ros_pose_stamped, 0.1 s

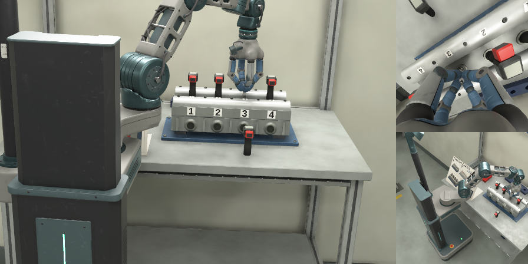R 541 -374 163, 0 0 -100, 95 32 0, 3, tips 0 -12 157, 11 0 157, 0 11 157, -11 0 157. Base. Camera -1333 -370 660, 94 7 -33, 9 -100 4
pose: {position: {x: 0.5414, y: -0.3743, z: 0.1635}, orientation: {x: 0.583, y: 0.813, z: 0.001, w: 0.001}}
gripper: {position: 0.0033}
thumb: {thumb_x: 0.0000, thumb_y: -0.0116, thumb_z: 0.1567}
index: {index_x: 0.0109, index_y: 0.0000, index_z: 0.1565}
middle: {middle_x: 0.0000, middle_y: 0.0107, middle_z: 0.1573}
ring: {ring_x: -0.0114, ring_y: 0.0000, ring_z: 0.1567}
base: {forward: 0.0000, left: 0.0000, turn_left: 0.000}

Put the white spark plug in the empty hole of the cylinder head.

pose: {position: {x: 0.5412, y: -0.3743, z: 0.1625}, orientation: {x: 0.762, y: 0.647, z: 0.001, w: 0.002}}
gripper: {position: 0.0000}
thumb: {thumb_x: -0.0010, thumb_y: 0.0155, thumb_z: 0.1376}
index: {index_x: -0.0291, index_y: 0.0010, index_z: 0.1215}
middle: {middle_x: -0.0020, middle_y: -0.0322, middle_z: 0.1194}
ring: {ring_x: 0.0304, ring_y: 0.0010, ring_z: 0.1189}
base: {forward: 0.0001, left: 0.0000, turn_left: 0.000}
